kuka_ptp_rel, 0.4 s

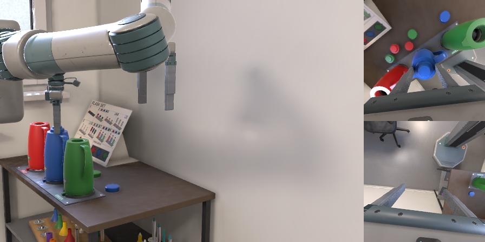R joints 107 76 -83 132 -71 104 -122, 398 -389 445, 0 0 -100, 0 100 0, 128. L joints 103 75 -121 136 79 -75 -141, 391 377 233, 0 0 -100, -38 -92 0, 73. Torso joints 814. Base. Camera -243 -1421 626, 57 80 -19, 82 -58 2

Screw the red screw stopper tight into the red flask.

L: PTP_REL {A1 5.00, A2 0.43, A3 -0.49, A4 0.27, A5 4.09, A6 -2.28, A7 0.33}
